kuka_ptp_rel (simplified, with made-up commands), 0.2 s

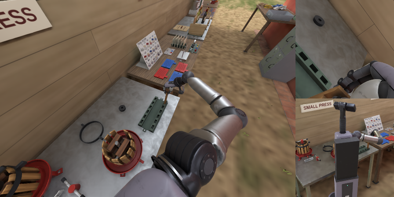R joints 135 111 45 91 -81 -60 -43, 390 -474 155, 0 0 -100, 92 39 0, 4, tips 12 31 104, 20 46 106, 5 47 105, -9 34 51. Torso joints 846. Base. Head -40 52. Camera 108 -52 712, 47 -39 -79, -64 -77 0

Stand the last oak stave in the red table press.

PTP_REL {A1 -0.18, A2 -0.85, A3 3.38, A4 3.06, A5 2.16, A6 -5.26, A7 -2.26}
GRIP(0.0)
SET_ring({ring_x 0.0, ring_y 0.5, ring_z -1.0})
